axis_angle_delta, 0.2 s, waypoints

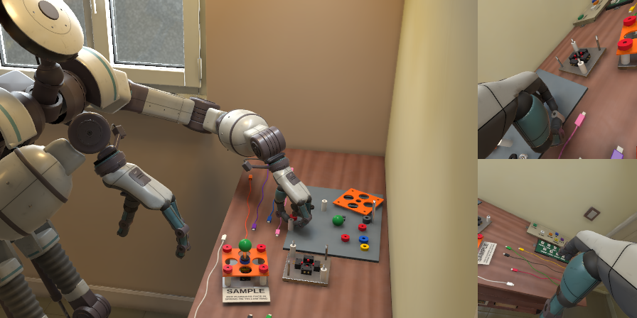R 618 -331 319, 0 0 -100, 100 0 0, 119, tips 21 -14 152, 30 130 154, 6 130 155. L 723 278 27, 0 0 -100, -96 29 0, 6, tips 24 -39 133, 26 -77 136, 9 -55 92. Base. Camera 1216 -1279 1059, -35 82 -45, 92 40 1

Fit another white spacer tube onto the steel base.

left position: 0.0 0.0 0.0; rotation: 0.04 -0.25 -0.97 0.5; gripper: 0.3; thumb: 0.0 -0.1 0.0; index: 0.0 0.5 0.0; middle: 0.0 0.0 0.0
base: 0.0 0.0 0.0
